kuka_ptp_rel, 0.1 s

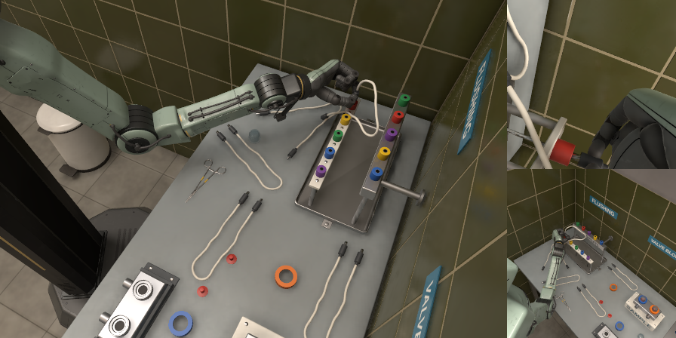R joints -10 24 82 17 -26 -93, 856 132 1016, 90 -33 -28, 37 93 9, 0, tips 20 42 128, 24 68 131, 8 54 76, -14 52 67. Torso joints 679. Base. Camera 521 -584 1770, 4 55 -83, 100 -7 0

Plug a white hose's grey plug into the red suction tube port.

PTP_REL {A1 0.01, A2 -0.08, A3 -0.57, A4 0.43, A5 0.60, A6 -0.47}
GRIP(0.2)
